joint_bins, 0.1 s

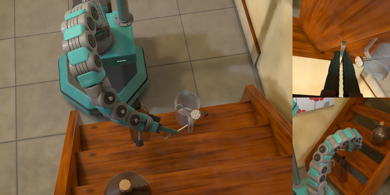R joints -15 12 14 27 -139 -13 6, 567 280 102, 7 74 -67, -63 -49 -60, 5. Torso joints 187. Camera 1263 126 1812, -45 3 -89, 14 99 -3

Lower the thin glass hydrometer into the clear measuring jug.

129 126 127 130 130 129 113 19 128
